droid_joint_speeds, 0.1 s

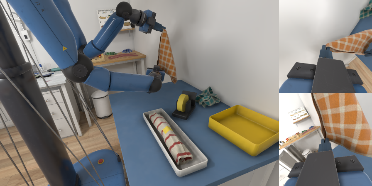R joints -14 11 61 106 -56 -101, 549 84 165, 40 92 3, 90 -38 -23, 2. L joints -30 9 121 -41 -76 -56, 591 81 375, 89 21 -41, -40 -11 -91, 2. Torso joints 761. Base. Camera 275 -688 397, 18 89 -42, 97 -24 -10

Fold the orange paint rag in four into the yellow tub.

[0.01, -0.27, 0.61, -0.60, 0.22, 0.48, 1.00, 0.20, -0.06, 0.19, 0.42, -0.08, 0.27, 1.00, 0.000, 0.000, 0.000, 0.00]
